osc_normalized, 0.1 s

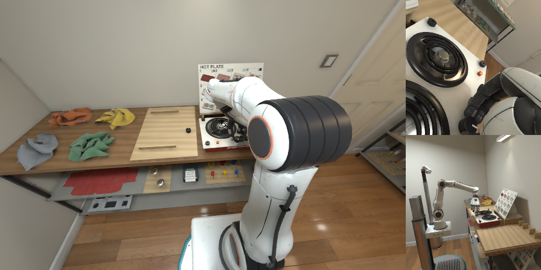R 511 -82 94, -14 2 -99, -13 -99 0, 24, tips 21 44 177, 34 89 178, 9 89 177, -14 61 79, -31 59 72. Base. Head -5 45. Camera 21 150 622, 70 -6 -71, -9 -100 0

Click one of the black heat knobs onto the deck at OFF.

[-0.001, -0.006, 0.003, 0.000, 0.000, 0.000, 0.87, 0.000, 0.000, 0.000, 0.000, 0.000, 0.000, 0.000, 0.000, 0.000, 0.000, 0.000, 0.000, 0.000, 0.000, 0.000, 0.000, 0.000, 0.000, 0.000, 0.000]
